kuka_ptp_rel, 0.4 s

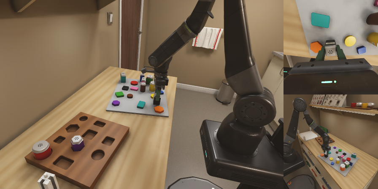R joints 23 37 103 0 40 -34, 414 -219 62, 0 0 -100, 20 -98 0, 36. Torso joints 499. Camera 384 537 497, 13 -86 -50, -98 -20 8

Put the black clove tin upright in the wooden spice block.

PTP_REL {A1 -6.05, A2 -5.52, A3 -1.18, A4 0.07, A5 6.75, A6 8.38}
GRIP(24.9)
